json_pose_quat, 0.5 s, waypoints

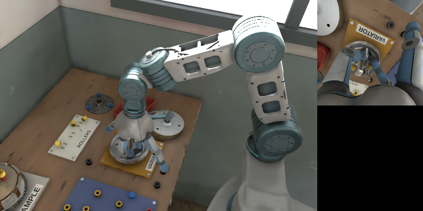R 444 -4 55, 0 0 -100, 12 99 0, 16, tips 0 -19 156, 113 0 147, 0 16 155, -112 0 148. Camera 130 449 764, 34 -64 -69, -86 -52 5
{"arm": {"position": [0.444, -0.004, 0.055], "rotation": [0.001, 0.060, 0.998, 0.000], "gripper": 0.016, "thumb": [0.000, -0.019, 0.156], "index": [0.113, 0.000, 0.147], "middle": [0.000, 0.016, 0.155], "ring": [-0.112, 0.000, 0.148]}}

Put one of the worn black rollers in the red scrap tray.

{"arm": {"position": [0.444, -0.005, 0.055], "gripper": 0.010, "thumb": [0.000, -0.017, 0.156], "index": [0.105, 0.000, 0.152], "middle": [0.000, 0.014, 0.155], "ring": [-0.108, 0.000, 0.150]}}
